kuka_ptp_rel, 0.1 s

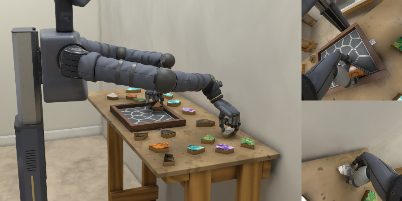R joints 82 28 -95 68 49 -78 93, 696 -242 23, 0 0 -100, 71 -70 0, 20, tips 15 22 125, 15 71 125, 6 44 74, -10 40 66, -22 39 60. L joints 73 30 -78 91 96 -99 -104, 480 118 41, 27 7 -96, 93 24 28, 37, tips 14 -19 124, 24 -71 125, 6 -73 125, -10 -42 57, -22 -41 52. Torso joints 695. Base. Camera -54 -1759 623, 25 93 -28, 97 -26 1

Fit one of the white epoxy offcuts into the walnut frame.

R: PTP_REL {A1 0.01, A2 0.01, A3 0.00, A4 0.05, A5 -0.01, A6 -0.03, A7 0.03}
R: GRIP(4.4)
R: SET_thumb({thumb_x 0.0, thumb_y 4.1, thumb_z -0.8})
R: SET_index({index_x 0.0, index_y -4.6, index_z -0.8})
R: SET_middle({middle_x 0.7, middle_y 0.0, middle_z -2.7})
R: SET_ring({ring_x 0.0, ring_y 0.0, ring_z -2.8})
R: SET_little({little_x 0.1, little_y 0.4, little_z -2.5})
L: GRIP(22.5)
